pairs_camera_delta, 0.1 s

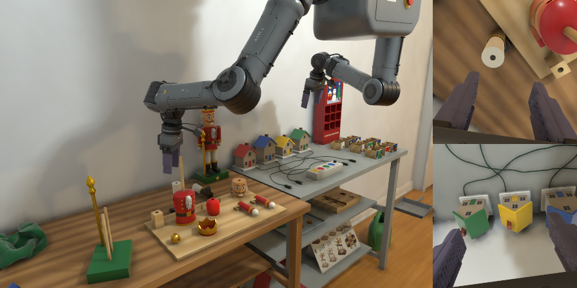R 462 -201 1430, -5 86 51, -78 29 -56, 94. L -157 79 1017, -6 95 29, -23 27 -94, 58. Base. Camera 520, -5 -96 -27

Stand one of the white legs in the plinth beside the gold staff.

R: position x=+0 y=+0 z=+0 rotation rx=-0.1 ry=+0.0 rz=+0.0 | L: position x=+11 y=+22 z=+23 rotation rx=-1.2 ry=-1.1 rz=-5.3
